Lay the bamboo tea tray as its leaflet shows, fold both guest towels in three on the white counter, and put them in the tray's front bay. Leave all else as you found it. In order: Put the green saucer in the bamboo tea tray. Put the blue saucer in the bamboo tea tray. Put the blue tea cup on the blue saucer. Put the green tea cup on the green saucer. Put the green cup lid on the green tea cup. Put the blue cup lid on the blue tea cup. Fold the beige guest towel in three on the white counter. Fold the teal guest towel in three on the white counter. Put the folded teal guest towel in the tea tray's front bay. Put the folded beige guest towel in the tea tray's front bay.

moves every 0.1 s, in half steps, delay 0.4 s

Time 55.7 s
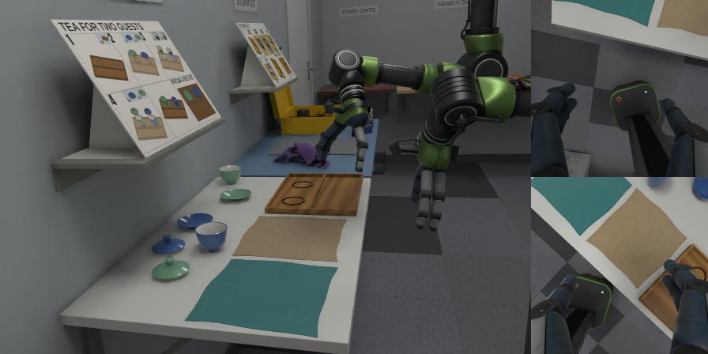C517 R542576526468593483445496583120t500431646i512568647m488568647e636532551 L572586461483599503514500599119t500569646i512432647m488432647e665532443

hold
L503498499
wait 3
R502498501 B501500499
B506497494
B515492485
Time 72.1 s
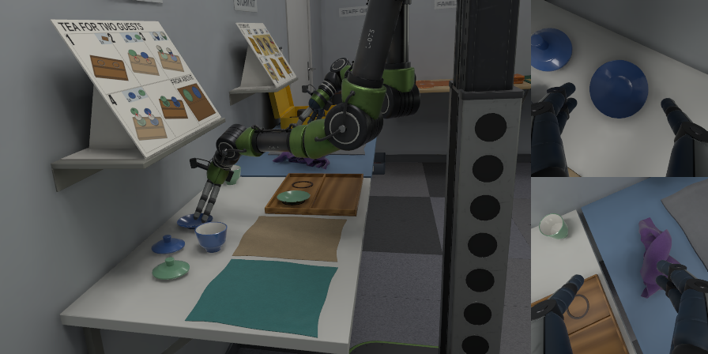C517 R531582670453583531556501583102t500440646i512559647m488559647e593552587 L447614559452587494489501599119t500569646i512432647m488432647e546549497

R501498498 L464530494498498499500
L462536495
L468534495
L478528496
L489516496
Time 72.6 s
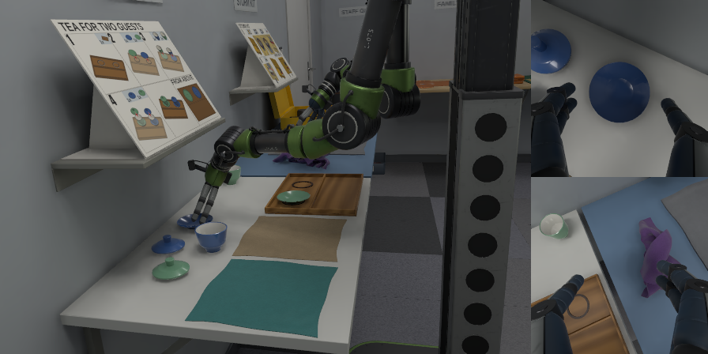C517 R531582670453583531556501583102t500440646i512559647m488559647e593552586 L445616559452587494489501599119t500569646i512432647m488432647e545549498

hold
L499500497
Lt500496500i500504500m500504500
Lt500488500i500512500m500512500
Li500512500m500512500
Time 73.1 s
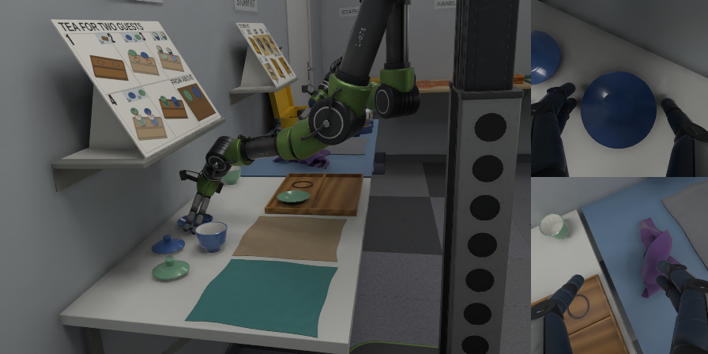C517 R531582670453583531556501583102t500440646i512559647m488559647e593552586 L440622558452588493489502599119t500569646i512432647m488432647e538546501

Lt500489500i500512500m500512500
Lt500490500i500511500m500511500
Lt500498500i500502500m500502500
Lt500494501i500502501m500505501
Lt500490501i500505501m500508501
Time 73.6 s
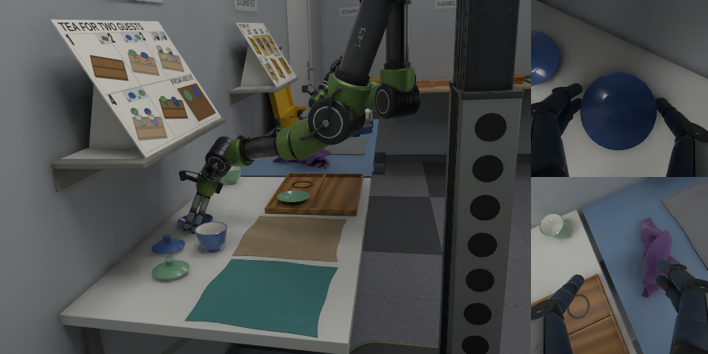C517 R531582670453583531556501583102t500440646i512559647m488559647e593552586 L439623558452588493489502599098t500558646i512443647m488443647e538546501

hold
Lt500488500i500508500m500512501
Li500508500
Lm500513501
hold
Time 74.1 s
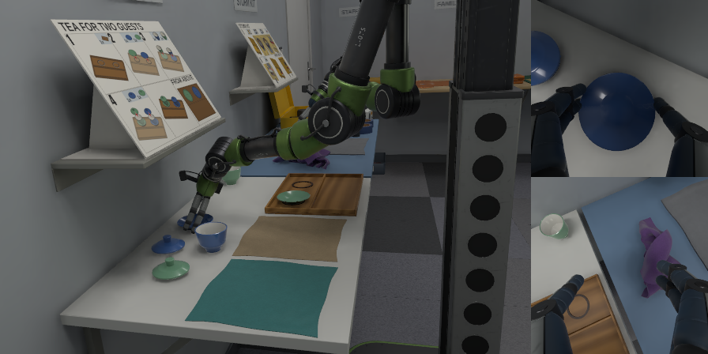C517 R531582670453583531556501583102t500440646i512559647m488559647e593552586 L439623558452588493489502599093t500555646i512447647m488444646e538546501

hold
L509492503
L519486511501502503500
L536474525501504503500
L552464538501506503500
L574454554500508500500
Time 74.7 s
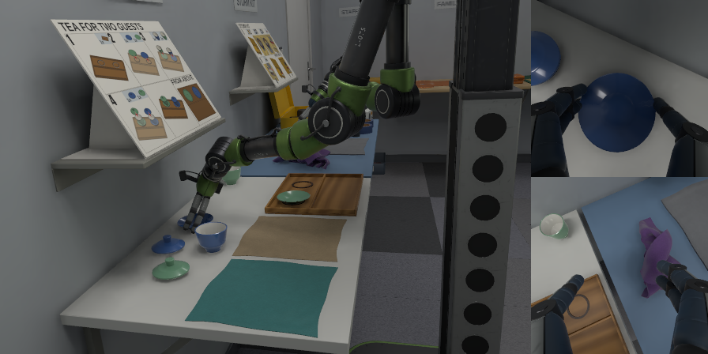C517 R531582670453583531556501583102t500440646i512559647m488559647e593552586 L439623558452588493489502599092t500555645i512448647m488444646e538546501

L587448567500508500500
L598448577500510500500
L601452580500512500500
L604460584500512500500
L603466585501512498500
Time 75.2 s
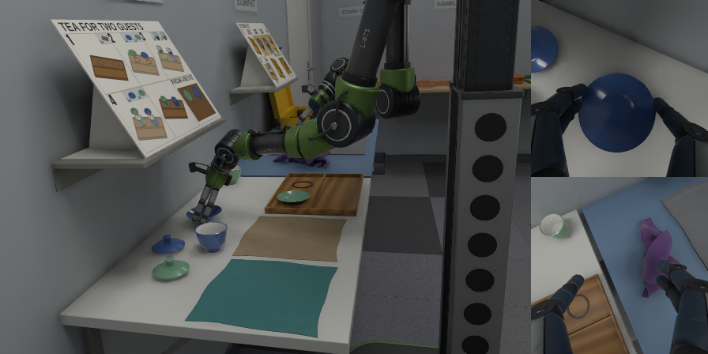C517 R531582670453583531556501583102t500440646i512559647m488559647e593552586 L447617564451587494492502600092t500555645i512448647m488444646e544548500

L604472590503512499500
L603476592503514499500
L603482592501514498500
L603488592501514498500
L603496592501514498500
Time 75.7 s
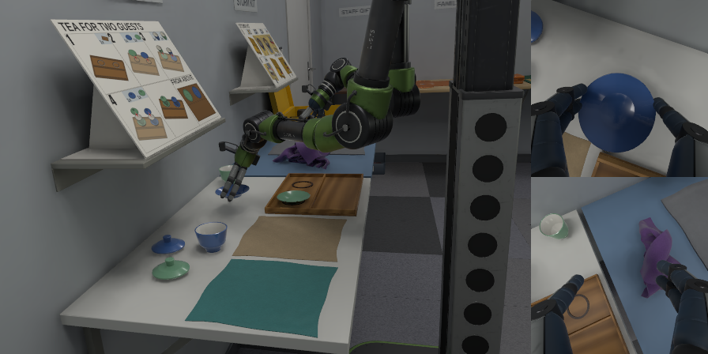C517 R531582670453583531556501583102t500440646i512559647m488559647e593552586 L468608581451587498500502600092t500555645i512448647m488444646e552550500

L605502592501514498500
L603506594501514498500
L603512592500514500500
L601520591500514500500
L600528589500512500500
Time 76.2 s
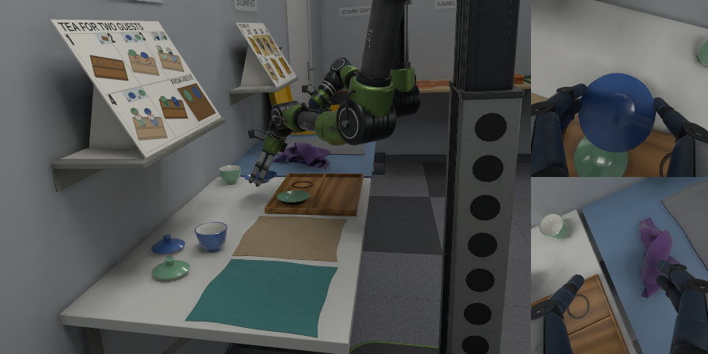C517 R531582670453583531556501583102t500440646i512559647m488559647e593552586 L489605601451587503509502600092t500555645i512448647m488444646e554549505

L590536576501510498500
L575538563501510498500
L554532545
L537522528502506501500
L521512514
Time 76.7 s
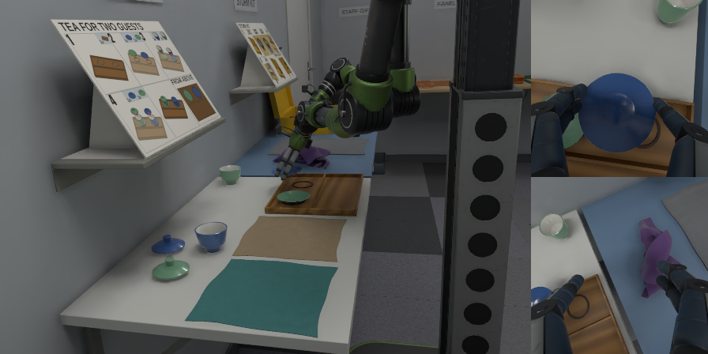C517 R531582670454583531556501583102t500440646i512559647m488559647e593552586 L512609623452587507519503598092t500555645i512448647m488444646e557544520

hold
hold
hold
hold
L501506498
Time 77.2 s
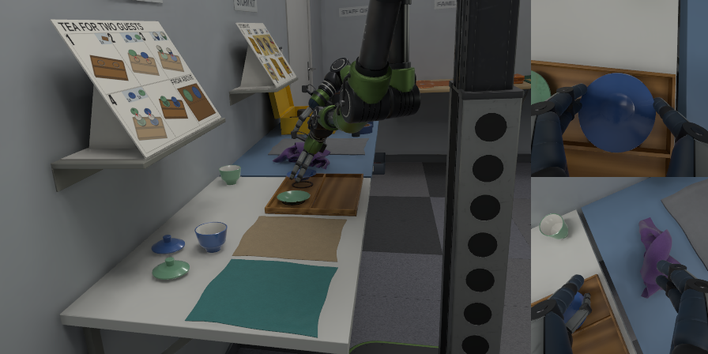C517 R531582670453583531556501583102t500440646i512559647m488559647e593552586 L521615631452587509523502597092t500555645i512448647m488444646e558542526

L499514497
L499522497
L499526497
L501524498
L501516498
L501508498
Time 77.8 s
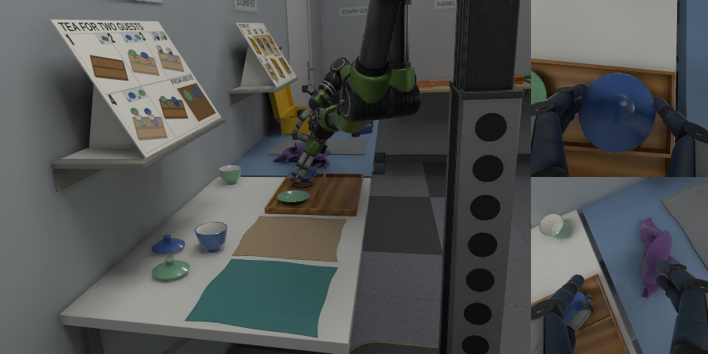C517 R531582670453583531556501583102t500440646i512559647m488559647e593552586 L522616631452587510524502597092t500555645i512448647m488444646e558541527

Lt500491501i500505500m500509501
Lt500497500i500502500m500503500
Lt500501500i500499500m500499500
Lt500502500i500498500m500498500
Lt500503500i500497500m500497500
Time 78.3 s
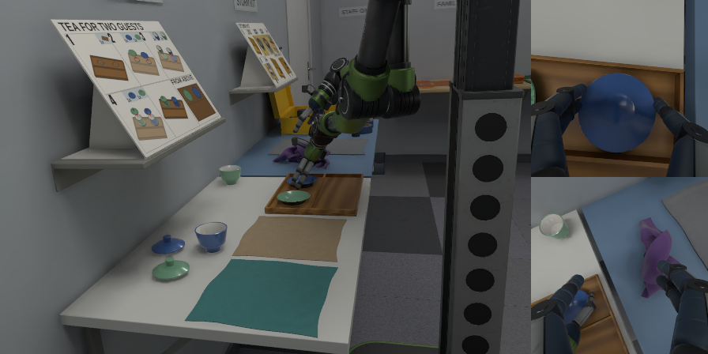C517 R531582670453583531556501583102t500440646i512559647m488559647e593552586 L521621631452587510524502597092t500555645i512448647m488444646e557540529

Lt500504500i500496500m500496500
Lt500513500i500487500m500488500
Lt500511500m500486500
Lm500488500
Lm500499500
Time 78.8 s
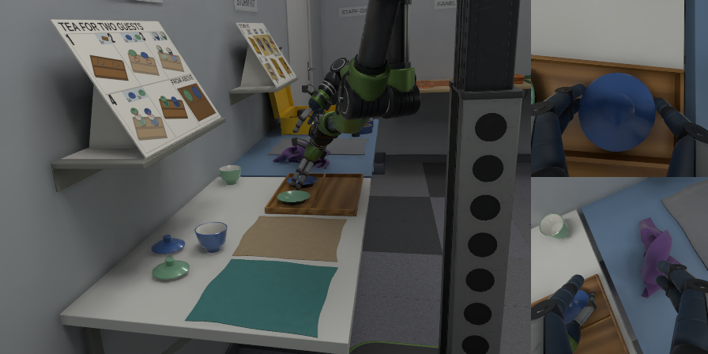C517 R531582670453583531556501583102t500440646i512559647m488559647e593552586 L521621631452587510524502597096t500557645i512446647m488442646e557540529

hold
Li500499500m500505500
Lm500502500
hold
hold
R503498499503500499500 L505482493
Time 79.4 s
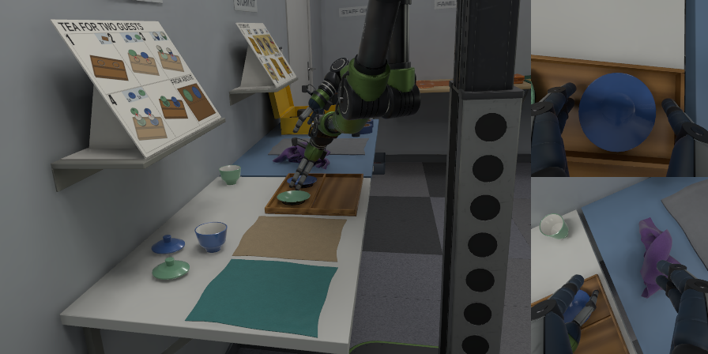C517 R531582670453583531556501583102t500440646i512559647m488559647e593552586 L521621631452587510524502597121t500569645i512433647m488431647e557540529

R502498501 L505464485t500495500i500504500m500505500
L498446457t500494500i500505500
L484436426500498500500m500505500
L467444397t500495500i500504500m500505500
L454456380497496501500t500496500i500504500
L446470371t500496501i500502501
L445476368t500498500i500502500
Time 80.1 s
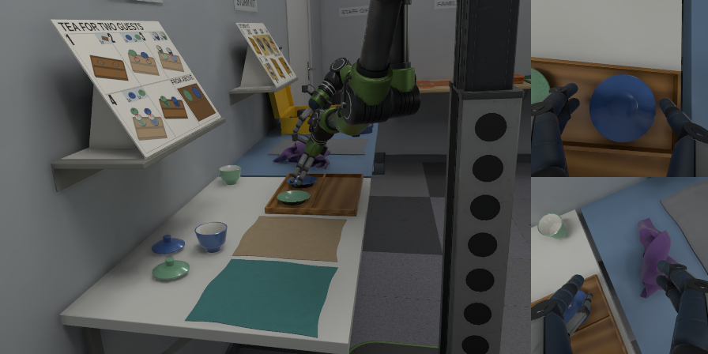C517 R531582670454583532556500583102t500440646i512559647m488559647e593552586 L521615628452587510524502597111t500565645i512436647m488436647e558543524

L445480368497498501500
L445482368497496503500
L445482368
L446484366
L443486367
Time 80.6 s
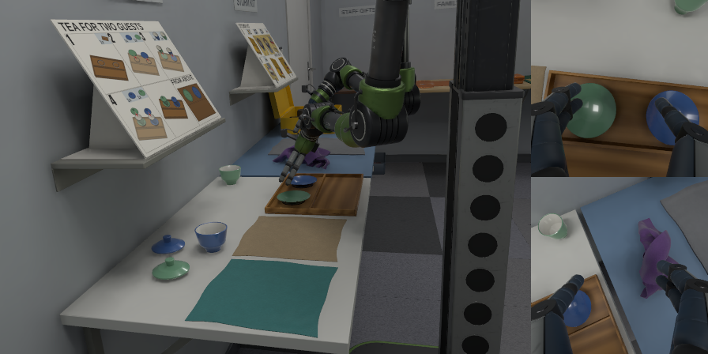C517 R531582670454583532556500583102t500440646i512559647m488559647e593552587 L510607600452587508522503597102t500560646i512440647m488440647e561551496

L443490367
L442492369
L442492371
L440494370501500504500
L438496370
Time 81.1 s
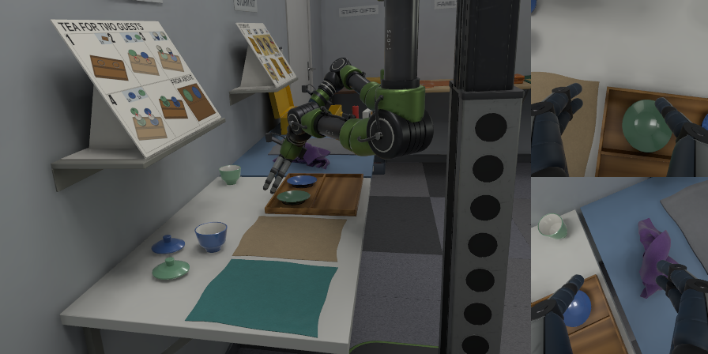C517 R531582670454583532556500583102t500440646i512559647m488559647e593552587 L499604575451587507521504598102t500560645i512441647m488440647e566552482

L437500372502500505500
L435502373503502503500
L434504375
L433506377503502503500
L436506388503502503500
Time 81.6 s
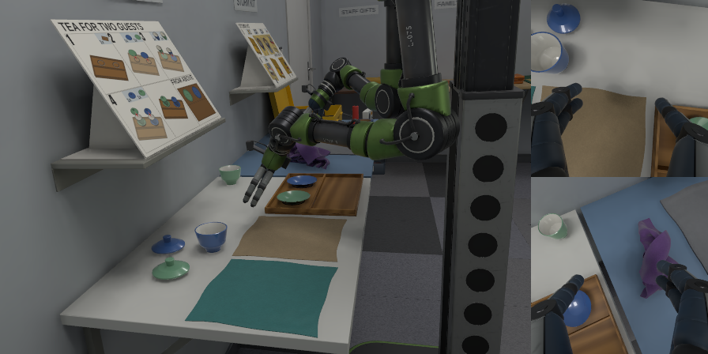C517 R531582670454583532556499583102t500440646i512559647m488559647e593552587 L486603548450586508521503598102t500560645i512441647m488440647e577550474

L445508404503504503500
L458506428
L473506450500502500500
L485502471
hold
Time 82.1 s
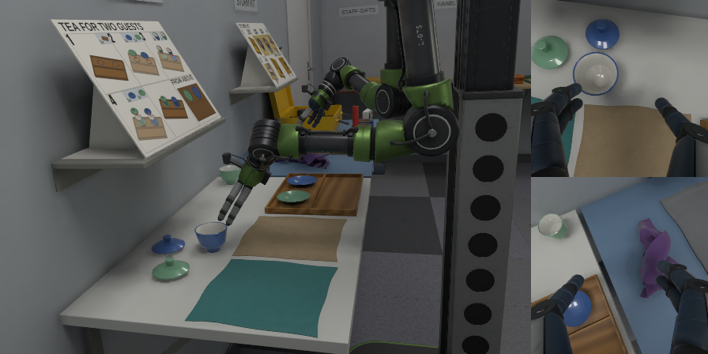C517 R531582670454583532556499583102t500440646i512559647m488559647e593552587 L471604521449585512524500597102t500560645i512441647m488440647e580551481

hold
hold
hold
L493506502
L484514503
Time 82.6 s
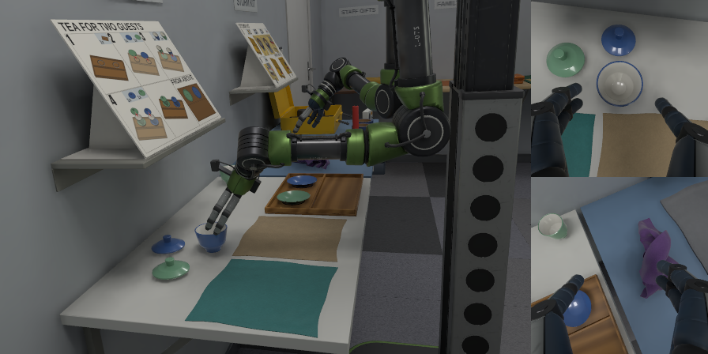C517 R531582670454583532556499583102t500440646i512559647m488559647e593552587 L467605515449585513525500597102t500560645i512441647m488440647e577551483

L476526507
L472534507
L472538507
L473538505501500503500
L480532503
L487522502
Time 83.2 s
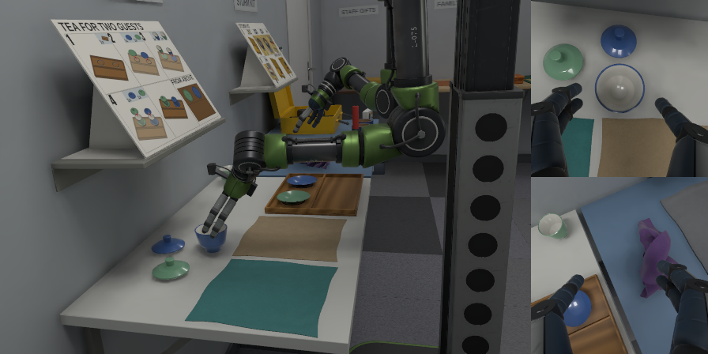C517 R531582670454583532556499583102t500440646i512559647m488559647e593552587 L465608516449585513524500597102t500560645i512441647m488440647e575551483

L496512501
hold
L500500500
Lt500495500i500503500m500504500
Lt500488500i500511500m500512500
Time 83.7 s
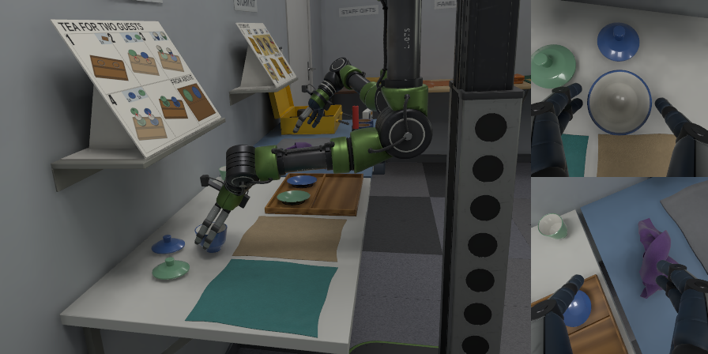C517 R531582670454583532556499583102t500440646i512559647m488559647e593552587 L460615517448585513524500597102t500560645i512441647m488440647e569552484

Lt500488500i500511500m500512500
Lt500488500i500511500m500512500
Lt500488500i500511500m500512500
Lt500495500i500511500m500511500
Lt500495500i500505500m500505500
Lt500497500i500501500m500501500
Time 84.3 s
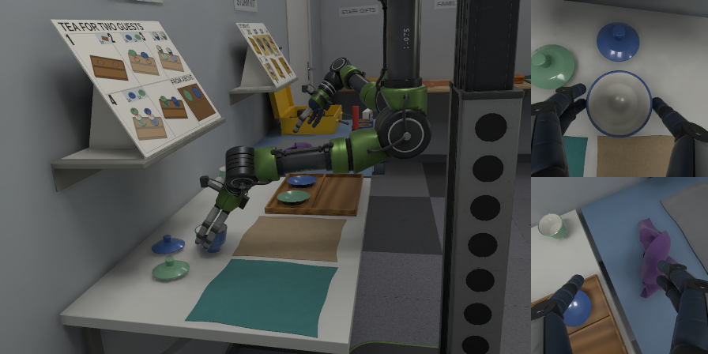C517 R531582670454583532556499583102t500440646i512559647m488559647e593552587 L459615517448585513524500597085t500551645i512448647m488449647e568552484

Lt500491500i500502500m500503500
Lt500487499i500506500m500507500
Li500508499m500509499
Lt500488498i500510499m500510499
Lm500511499
hold
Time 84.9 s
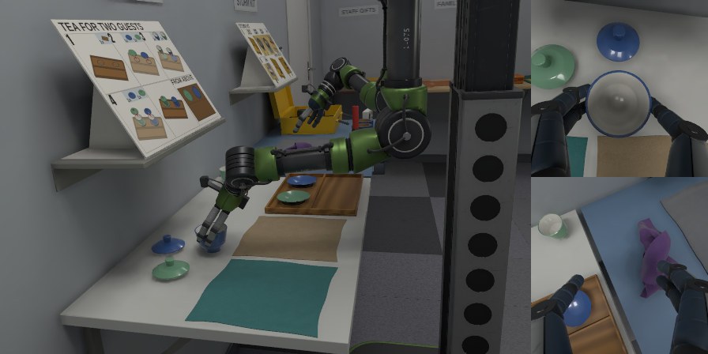C517 R531582670454583532556499583102t500440646i512559647m488559647e593552587 L459615517448585513524500597070t500544646i512455647m488457647e568552484

Lt500489499
hold
hold
L506494506
L512486515
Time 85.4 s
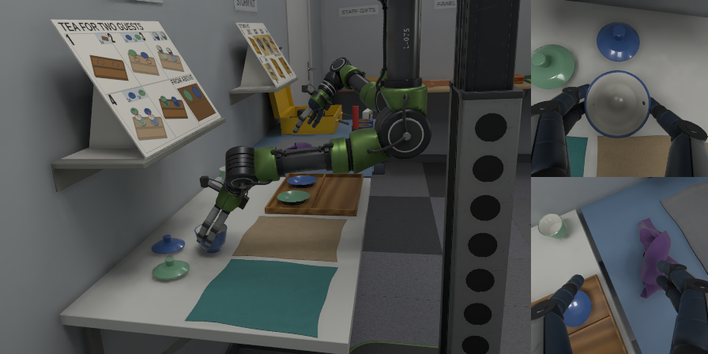C517 R531582670454583532556499583102t500440646i512559647m488559647e593552587 L459615517448585513524500597068t500541645i512456647m488457647e568552484

L522474533
L533464552
L548456574
L556450592
L563450603
L565454610
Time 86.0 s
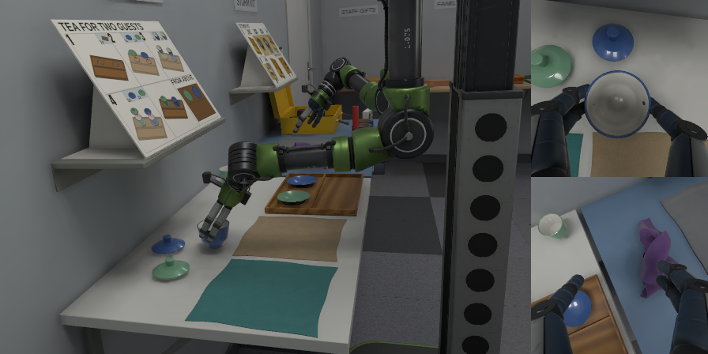C517 R531582670454583532556499583102t500440646i512559647m488559647e593552587 L461613520448585513524500597068t500542645i512456647m488457647e570552484

L568460613
L568464613501502498500
L570470614
L569474616
L569480618
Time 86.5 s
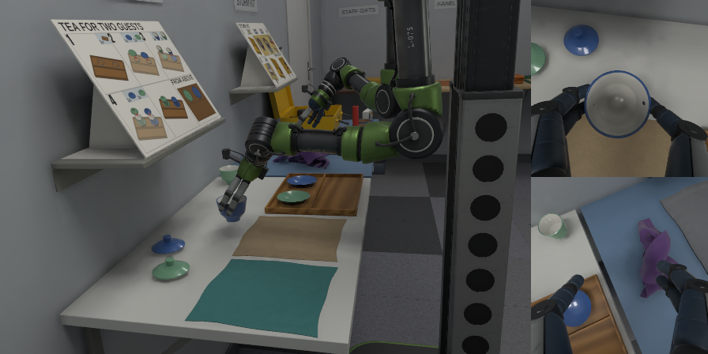C517 R531582670454583532556499583102t500440646i512559647m488559647e593552587 L474603543448585512524501597068t500542645i512456647m488457647e575551479

L569484618
L569488618
L571492618
L570494620
L571498618
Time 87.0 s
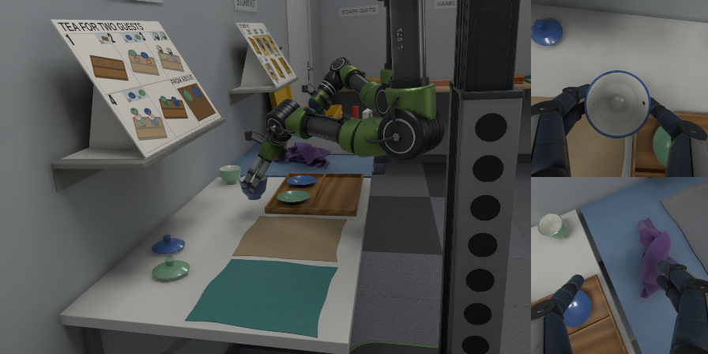C517 R531582670454583532556499583102t500440646i512559647m488559647e593552587 L487598565449585512524501597068t500542645i512456647m488457647e571551478

L571504618
L571508618
L569510618
L569514616
L568520613502500501500
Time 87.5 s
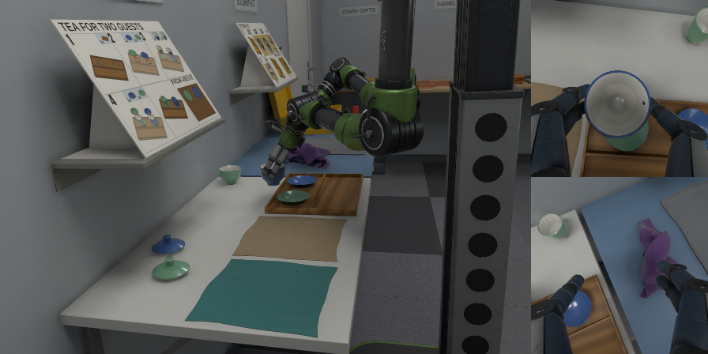C517 R531582670454583532556499583102t500440646i512559647m488559647e593552587 L501597590449585512525501597068t500542645i512456647m488457647e563552487

L567526611
L561530598
L552528582
L538524560
L526516539
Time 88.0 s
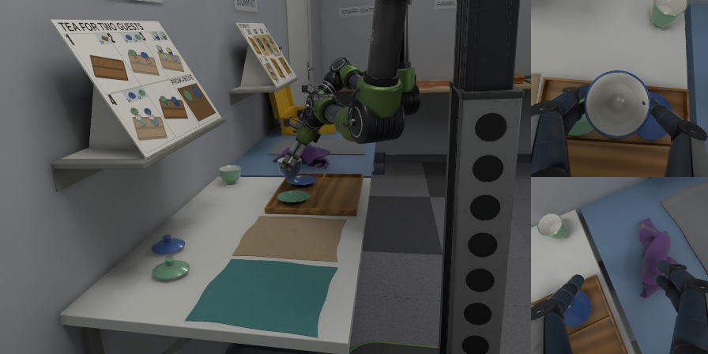C517 R531582670454583532556499583102t500440646i512559647m488559647e593552587 L515601615448585512524501597068t500542645i512456647m488457647e559549505

L514508520
hold
hold
hold
hold
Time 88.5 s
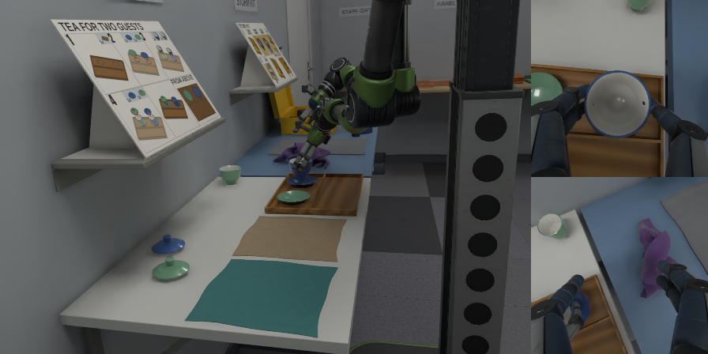C517 R531582670454583532556499583102t500440646i512559647m488559647e593552586 L524607630448585513524500597068t500542645i512456647m488457647e560544521

L501506498
L499514497
L499522497
L499524496
L501522496
L501516498
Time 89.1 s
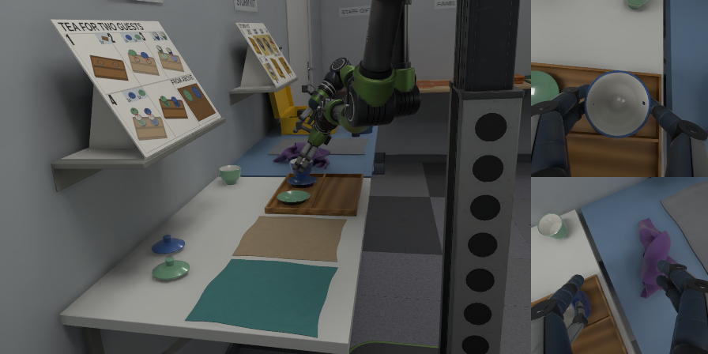C517 R531582670454583532556499583102t500440646i512559647m488559647e593552586 L524607631449585513525500597068t500542645i512456647m488457647e560544522

hold
Lt500492500i500507500m500508500
Lt500497500i500502500m500503500
Lt500501500i500499500m500499500
Lt500502500i500498500m500498500
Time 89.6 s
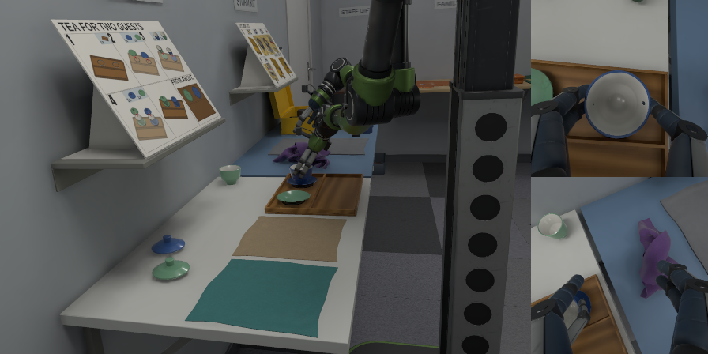C517 R531582670454583532556499583102t500440646i512559647m488559647e593552586 L524612631449585513525500597068t500542645i512456647m488457647e560543523

Lt500503500i500497500m500496500
Lt500504500i500496500m500496500
Lt500514500i500488500m500488500
Lt500515500i500487500m500488500
Li500491500
hold
